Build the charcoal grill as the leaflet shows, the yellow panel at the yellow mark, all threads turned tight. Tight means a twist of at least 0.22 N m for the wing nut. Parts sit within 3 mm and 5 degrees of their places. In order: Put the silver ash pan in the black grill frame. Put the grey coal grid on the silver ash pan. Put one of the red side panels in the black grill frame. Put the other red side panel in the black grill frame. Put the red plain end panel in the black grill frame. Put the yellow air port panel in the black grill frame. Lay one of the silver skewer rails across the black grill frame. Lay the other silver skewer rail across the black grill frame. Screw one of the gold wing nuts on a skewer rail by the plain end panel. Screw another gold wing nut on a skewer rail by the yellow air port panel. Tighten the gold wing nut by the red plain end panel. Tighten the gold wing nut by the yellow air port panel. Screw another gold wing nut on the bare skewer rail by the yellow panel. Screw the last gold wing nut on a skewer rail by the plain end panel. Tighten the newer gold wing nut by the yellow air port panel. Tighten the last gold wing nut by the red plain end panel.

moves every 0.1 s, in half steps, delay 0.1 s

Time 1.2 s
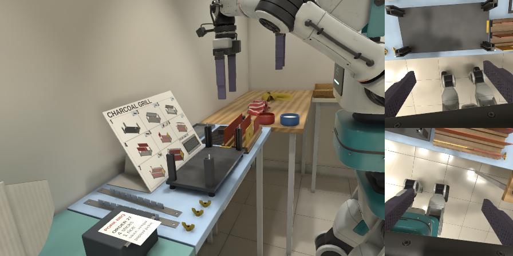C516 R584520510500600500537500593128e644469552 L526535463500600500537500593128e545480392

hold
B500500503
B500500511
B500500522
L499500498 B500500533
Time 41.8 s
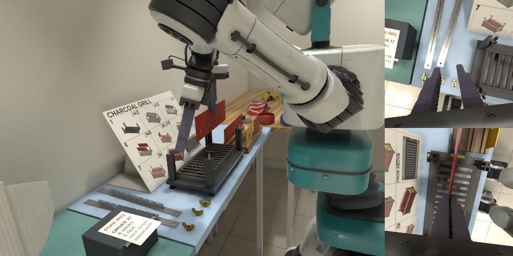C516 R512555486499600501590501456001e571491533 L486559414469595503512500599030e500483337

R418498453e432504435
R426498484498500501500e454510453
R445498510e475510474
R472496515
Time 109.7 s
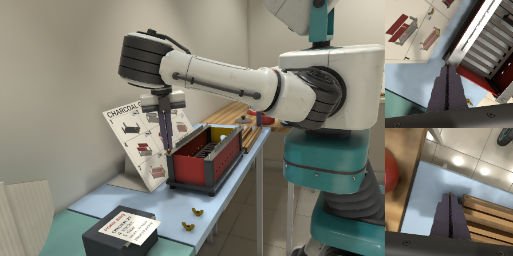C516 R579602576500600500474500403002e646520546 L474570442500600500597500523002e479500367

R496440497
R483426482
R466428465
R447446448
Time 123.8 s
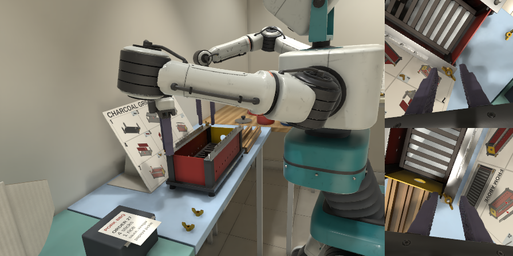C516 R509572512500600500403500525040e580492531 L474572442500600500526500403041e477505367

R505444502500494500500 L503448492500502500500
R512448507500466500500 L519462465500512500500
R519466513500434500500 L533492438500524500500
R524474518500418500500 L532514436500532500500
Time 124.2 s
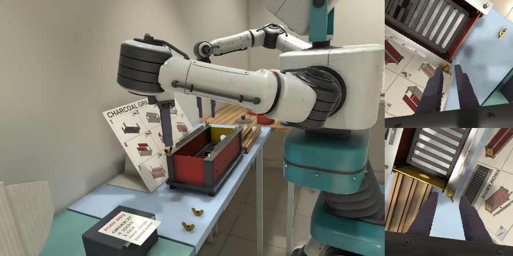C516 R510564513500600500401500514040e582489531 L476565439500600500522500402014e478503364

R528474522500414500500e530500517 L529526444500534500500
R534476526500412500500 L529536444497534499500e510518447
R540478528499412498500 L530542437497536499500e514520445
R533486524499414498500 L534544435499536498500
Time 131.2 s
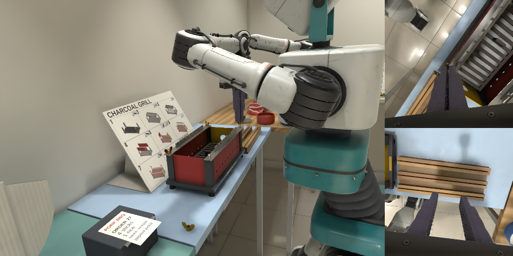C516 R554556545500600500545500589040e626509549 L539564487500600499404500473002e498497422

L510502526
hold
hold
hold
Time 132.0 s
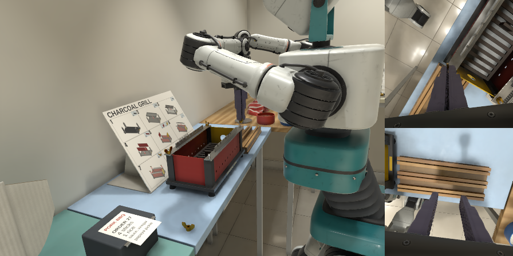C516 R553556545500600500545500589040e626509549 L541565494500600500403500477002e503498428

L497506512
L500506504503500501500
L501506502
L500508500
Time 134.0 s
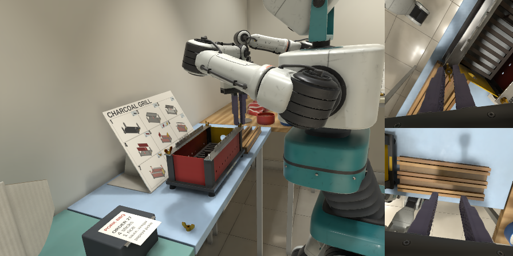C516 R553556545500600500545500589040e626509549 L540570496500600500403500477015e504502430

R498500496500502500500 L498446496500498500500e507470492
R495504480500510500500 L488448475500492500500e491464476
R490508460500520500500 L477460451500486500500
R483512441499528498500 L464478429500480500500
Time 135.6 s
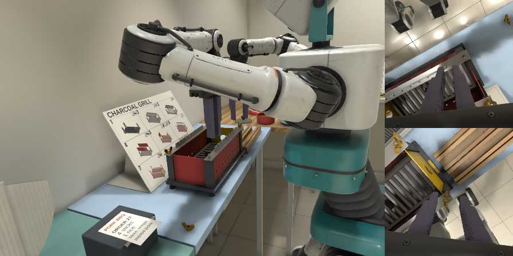C516 R540566498500600501596500526040e601501544 L509560432500600501428501431015e480497366

L457532414498482501500e515540400
L459542418497484499500e521546404
L460550419497482499500e530548409
L462552420498482501500
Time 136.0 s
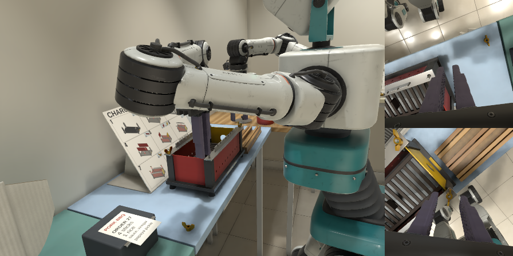C516 R540566496500600500597500523040e599500543 L500568413501600501439501421015e483506342

L463552422499480503500
L462554425498480501500
L464552429498482501500
L470542441498484501500
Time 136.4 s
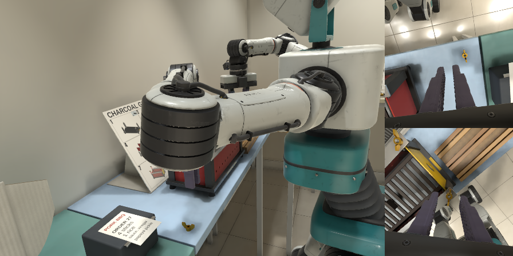C516 R540566496500600500597501523040e599500543 L492580396501600500451501413015e494518323

L480528458500488500500
L490514478
hold
L498500501
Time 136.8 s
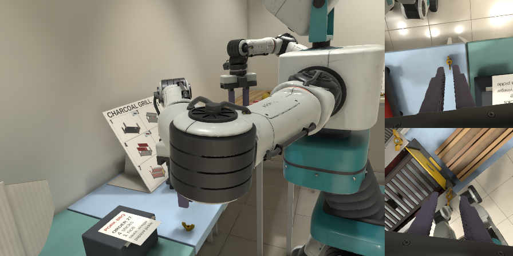C516 R540566496500600500597500523040e599500543 L488586388501600501458501409015e502523314

hold
L500500500
hold
R500502500 L500504500
R500512500 L500524500
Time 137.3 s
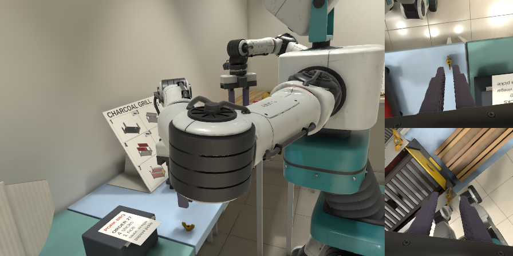C516 R540566496500600500597500523040e599500543 L488586388500600500458500409015e502523314

R502524499 L500546500498498501500
R500530500 L500556500
R498528501500500500500 L500554500500498500500
R500516500 L500546500
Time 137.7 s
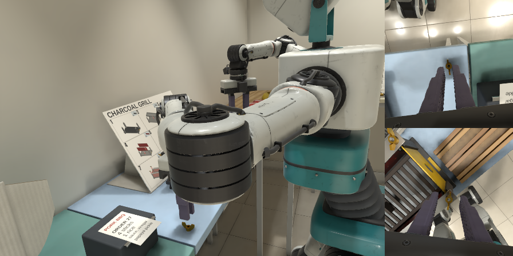C516 R540571496500600500597500523040e598502544 L488596388500600499458499409015e501524315

L500534500
L500518500
hold
hold
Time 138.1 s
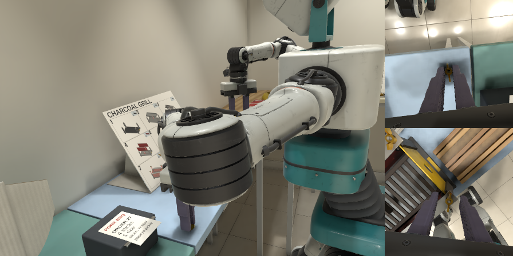C516 R540572496500600500597500523040e598503544 L488602388500600500459500409015e501525315

L500498500501500502485
hold
hold
hold
hold
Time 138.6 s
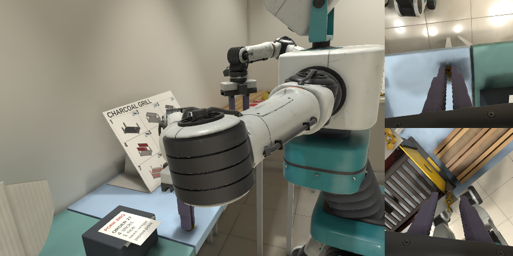C516 R540572496500600500597500523040e598503544 L488602388499600500459500409002e501525315

hold
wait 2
L500478500500496500500
L500452500500492500500
L503432505500482500500
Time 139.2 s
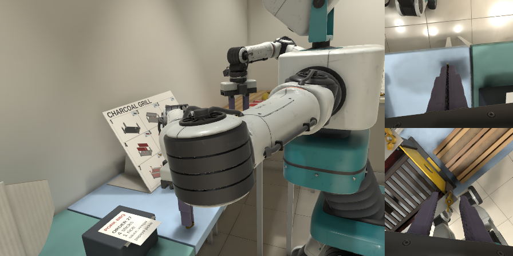C516 R540572496500600500597500523040e598503544 L488598388499600500461500408002e501525315

L509426514499472498500
L514440524499468498500
L518458534499466498500e472476529
L523462544500466500500
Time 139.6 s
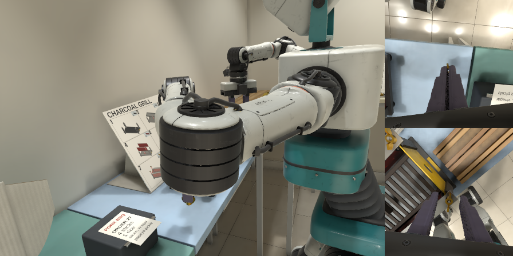C516 R540572496500600500597500523040e598503544 L490584392500600500481500402002e499522317

L527458553500466500500
L532456558500464500500
L530456559502464499500
L530458559502464499500
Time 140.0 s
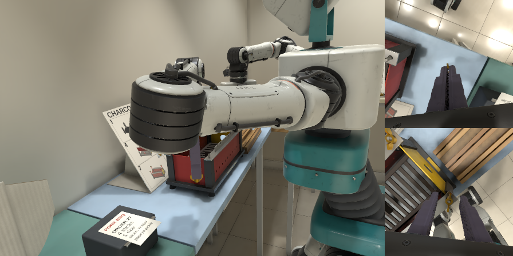C516 R540572496500600500597500523040e598503544 L496575404499600500508500400002e490515328

L530458554501464497500
L526466545499466498500
L521474539500466500500e488464545
L525480548502466499500e490462553
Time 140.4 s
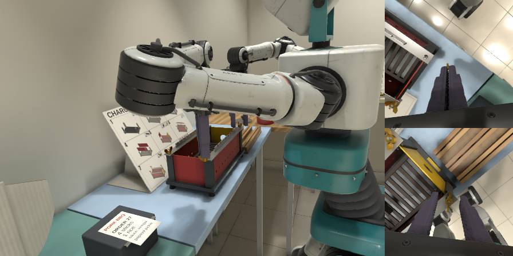C516 R540572496500600500597500523040e598503544 L502566415500600499534499406002e483506342

L532482562502470499500e487464570
L530492559500476500500e489470571
L524502546500482500500e494480554
L513504523
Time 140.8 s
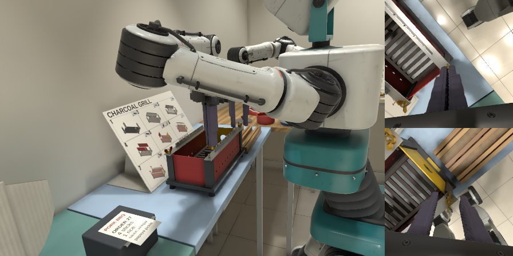C516 R540572496500600500597500523040e598503544 L509564428500600499553499415002e481498357

hold
L500500500
hold
hold
L485504492
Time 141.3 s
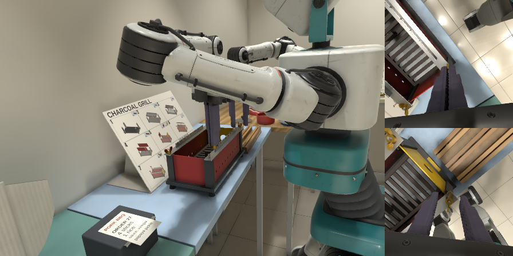C516 R540572496500600500597500523040e598503544 L510564429500600500555500417002e481497360

L474508483
L480510485
L490508494
L497506499
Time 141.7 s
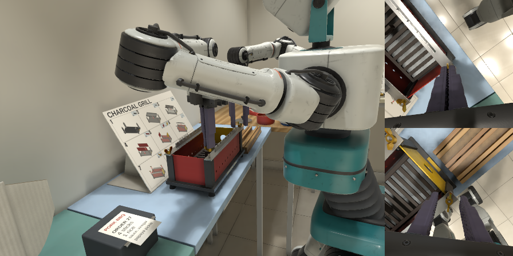C516 R540572496500600500597500523040e598503544 L506566427500600500555500417002e481500356

L498506501
L500508500
L500510500
L500510500
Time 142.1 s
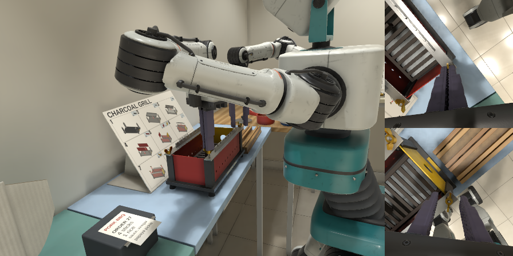C516 R540572496500600500597500523040e598503544 L506567427500600500555500417002e480500356

L500512500
L500510500
L500508500
hold
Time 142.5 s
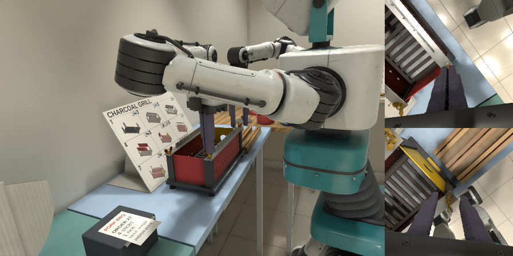C516 R540572496500600500597500523040e598503544 L506570427500600500555500416002e480502356

hold
L500502500502500499539
hold
hold
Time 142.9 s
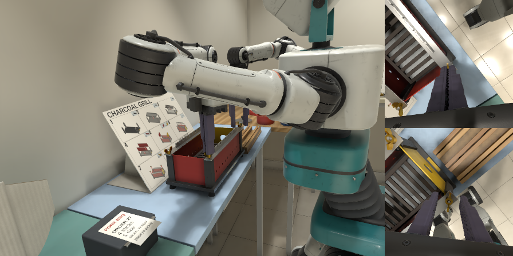C516 R540572496500600500597500523040e598503544 L506570427500600500555500416002e480502356

hold
hold
hold
hold
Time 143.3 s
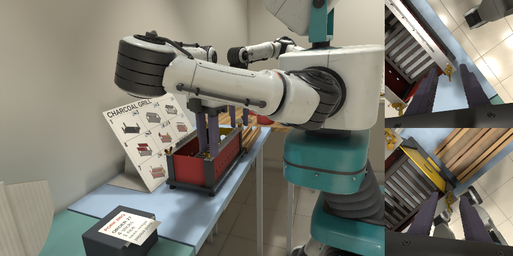C516 R540572496500600500597500523040e598503544 L505570427500600500555500416041e480502356

hold
R503500512 L512504501
R510498531 L534510502
R521498539 L544510495
R532498531 L540506481e503490496
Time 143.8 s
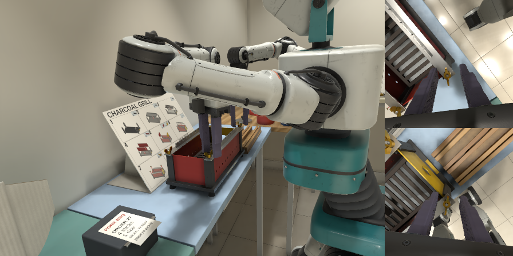C516 R541572499500600500597500523040e601504545 L509571427500600500555500416041e480502358

R538498511 L523502469
R539500493 L505500460
R532500474e508490498 L487500459
R521498459 L470500465
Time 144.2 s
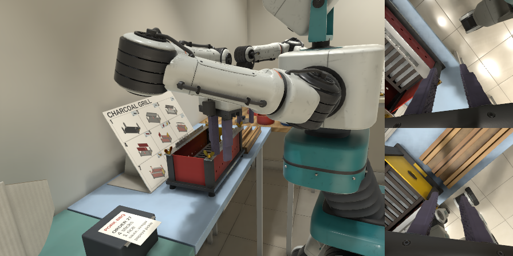C516 R548572502499600500597501523041e609505547 L514572421500600501555501416041e481501353

R505500455 L460500477
R491500458 L457500494498498501500
R477500469 L464500513
R463500487 L472500531
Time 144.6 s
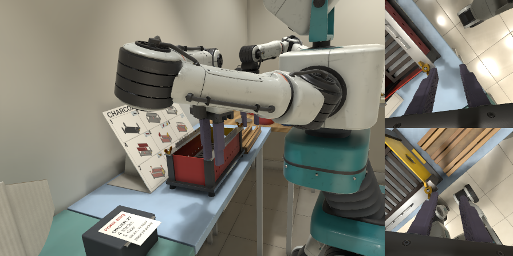C516 R550572494500600500597500523040e605502546 L507572416500600500555500417041e482505345

R460500504 L489500538
R466500527 L512500539
R482500542 L531500532
R490500549 L541500527e496480539
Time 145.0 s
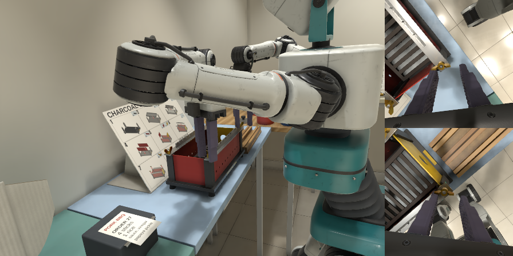C516 R543572494501600500597499524040e599503544 L505572423500600499556499417041e480504353

R505500544 L543500511e500480524
R525500530 L538500487
R538500511 L525500468
R540500492e525494501 L508500461
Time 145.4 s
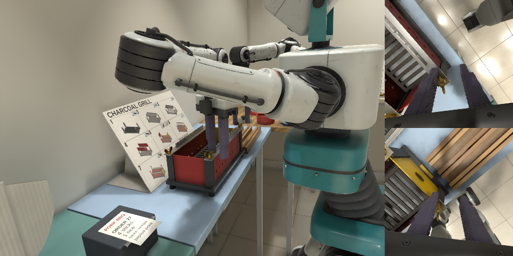C516 R544572503500600499597500523041e606505547 L513572425499600500556500417042e480500358

R532500474 L490500460
R521500461 L472500464
R505500455 L460500477
R490498456 L456500492
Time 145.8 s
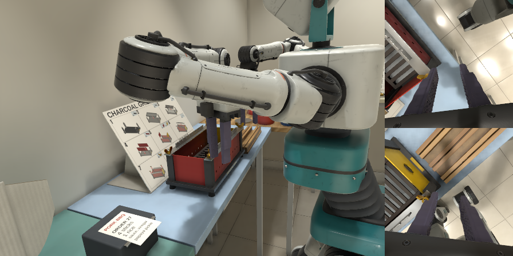C516 R551572499499600500597501523040e609504547 L512572418500600500555500417041e482503348

R475500470 L462500513
R463500487 L472500531
R461500505 L489500538
R468500526 L512500539
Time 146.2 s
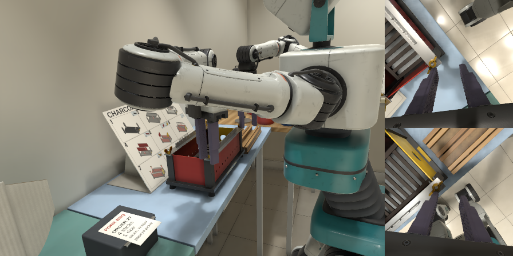C516 R547572492500600500597500523040e600502544 L504572419500600500555499417041e481505348

R482500542 L532500531e494480543
R490500549 L541500527e496478539
R507502543 L543500511
R525500530 L537500485
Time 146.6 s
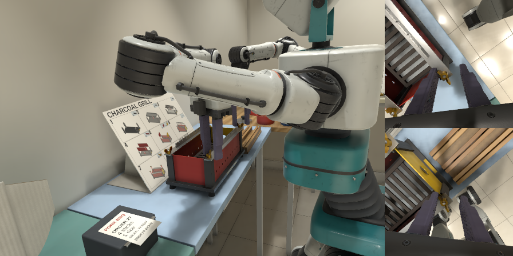C516 R542572499500600500597500523041e601504545 L509572426500600500556500417041e480501357

R538500511 L525500468
R539500493e525494501 L508500461
R533500476 L488500461
R521500459 L470500465
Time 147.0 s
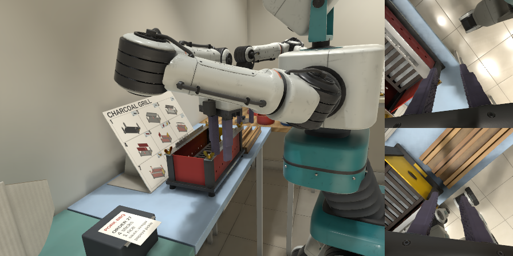C516 R548572503499600500597501523041e609505547 L514572421500600500555500417042e481501354

R505500455 L460500477
R491498458 L456500492
R477498469 L462500513
R462500485 L472500531
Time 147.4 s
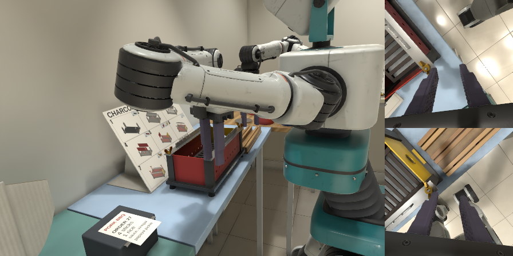C516 R550572494500600500597500523040e605502546 L507572416500600500555500417041e482505345

R460500504 L489500538
R468500526 L513500538e492478544
R482502542500496500500 L532500531501498502500
R488500550500492500500 L542498529503492501500
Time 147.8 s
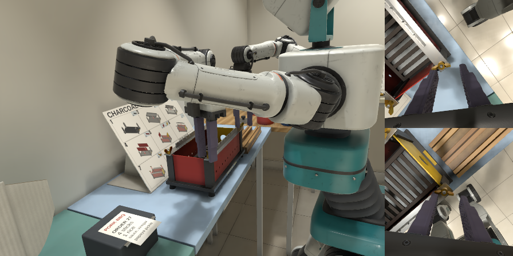C516 R543572494501600500597499524040e599503544 L505572423500600499556499417041e480503353

R502500546500488500500 L543500515502488499500
R522500532501486502500e540504510 L536500492500486500500
R534500515501486502500e539502508 L527500474499486498500
R538500500502488499500e529500506 L514500465499486498500
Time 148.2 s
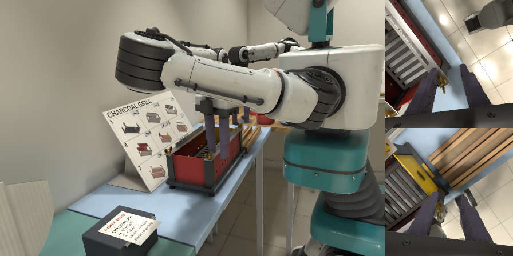C516 R543572503500600499595500532041e605505546 L513572426499600500562501422042e480500359

R534500482502486499500 L497500461500488500500
R525500468500486500500 L481500465500488500500
R513500463499486498500 L470500474499486498500
R499500461499486498500 L463500487497486499500
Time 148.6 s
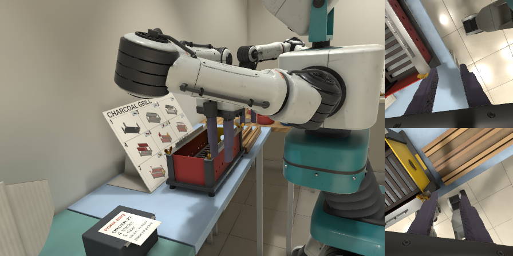C516 R550572501499600500591500541040e609505547 L513572419500600501569501428041e482502350

R481500469500486500500 L464500504498486501500
R468500480500486500500 L469500523501486502500
R460500499498486501500 L484500536501486502500
R459500526498486501500 L511500546500486500500e491476555
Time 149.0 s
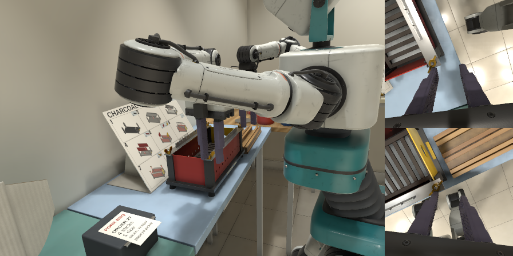C516 R548572494500600501586499551040e602503545 L506572419500600500577500436041e482504348

R468502531498482501500 L515502541500480500500
R479504508500474500500 L497502526501472502500
R488502488501474502500 L486504507500474500500
R495500489 L490502498
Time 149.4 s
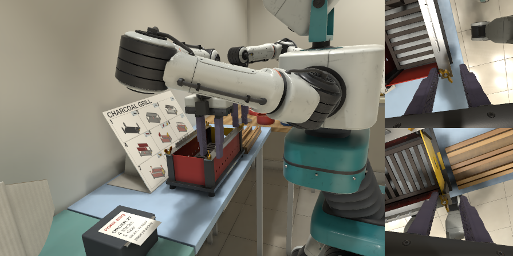C516 R541572497501600499578500563040e599505545 L507572427500600499586500449041e480500357

R499500498500498500500
hold
hold
R502500499500500500472 L500500500501500502471
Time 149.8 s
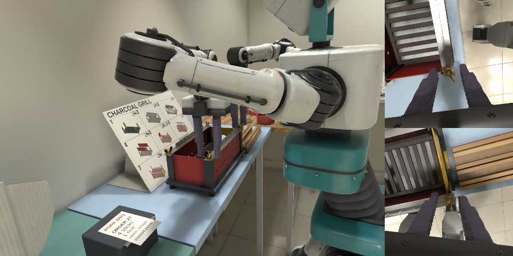C516 R540572496500600500574500568040e597505545 L506572427500600500589500454041e480501356

L500500500
R500500500 L500500500500500500500
hold
hold
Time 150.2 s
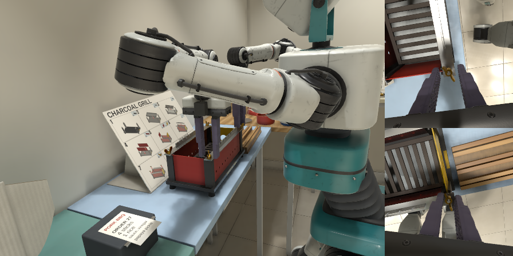C516 R540572496500600500574500568013e598505545 L506572427499600500589500454023e480501356

R500500500500500500497
hold
R500500500500500500496
R500500500500524500509e501488497 L500500500500524500500
R500500500500566500490 L500500500500568500500
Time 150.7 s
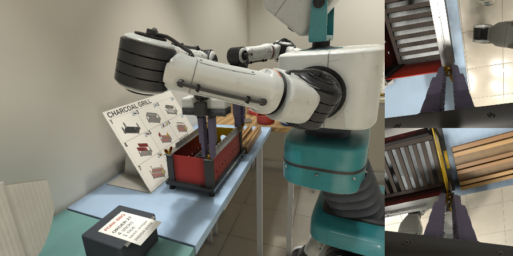C516 R540572496500600500575500566012e598505545 L505572427500600500588500452013e480501356

R500500500500596500500 L500500500500596500500
R500500500500604500500 L500500500500604500500e497512499
R500500500500604500509e504480494 L500500500500604500500
R498500501500604500500 L500500500500604500500
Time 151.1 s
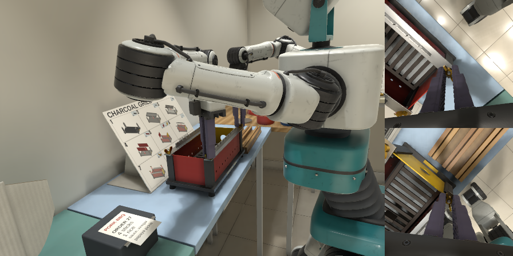C516 R540572496500600500600500501013e598503544 L505572427500600500535500406013e479503356

R498500501502606499500 L500500500500606500500
R498500501503606501500 L500500500500606500500e497512504
R498500501501608502500 L500500500500606500500
R497500499501608502500e506480493 L500500500500608500500e496508502
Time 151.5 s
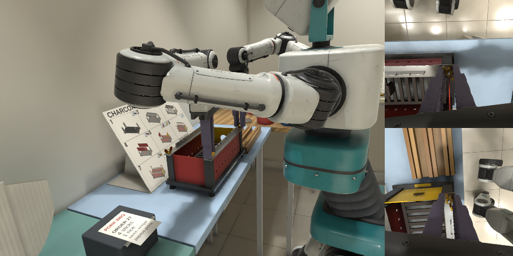C516 R540572496500600500571500429016e598499543 L505572427500600500458500409016e479506357

R497500499500584500500 L500500500500586500500
R497500499500544500500 L500500500500544500500
hold
hold
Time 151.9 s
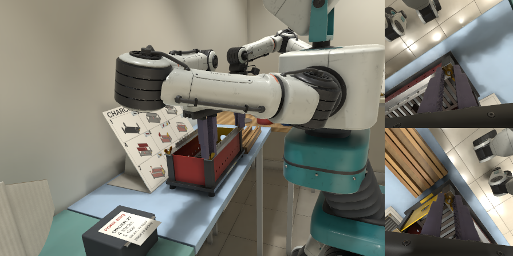C516 R540572496501600500532500405018e599496542 L506572427499600500422500438018e478508357

R498500501499506503523 L500500500500506500523
hold
hold
R498500501500504500500
